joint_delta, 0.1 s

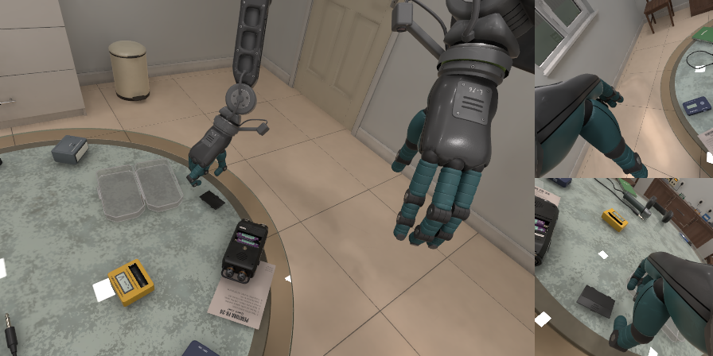R joints -8 81 -57 101 -35 -23 120, 300 -473 47, 1 -1 -100, 100 -4 1, 28, tips 16 17 107, 16 77 108, 6 44 74, -10 40 66. L joints 103 3 -107 114 70 -97 138, 384 -59 379, 0 -1 -100, -89 -45 0, 96, tips 15 12 123, 21 -106 124, 4 -106 125, -13 -107 122. Torso joints 505. Camera 720 -44 620, -64 -39 -67, -63 76 16

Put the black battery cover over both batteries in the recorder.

R481491517470404533560501t500500500i500501500m500500500r500500500
